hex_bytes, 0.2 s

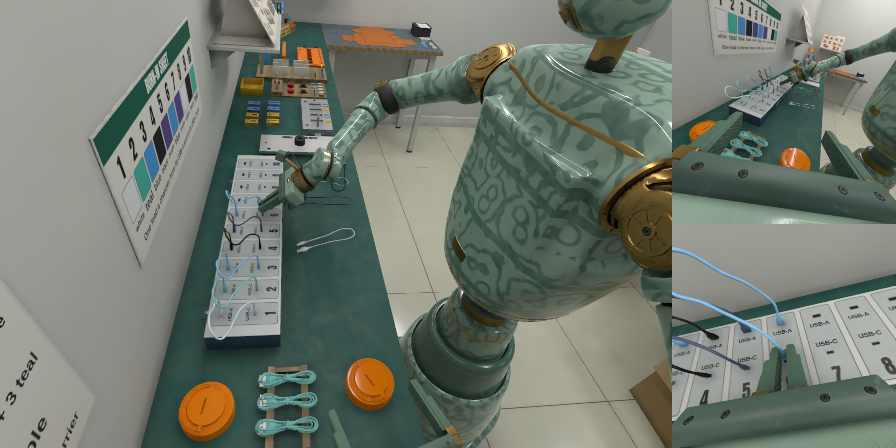R -141 637 769, -76 64 -7, -10 -1 100, 9. L 96 490 199, -36 21 91, 93 1 37, 110. Base. Camera 717, 6 66 75, 100 -9 0

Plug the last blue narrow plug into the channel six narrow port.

7C27FA82A7FA7EA7F8FF2800800800800800800000800800800
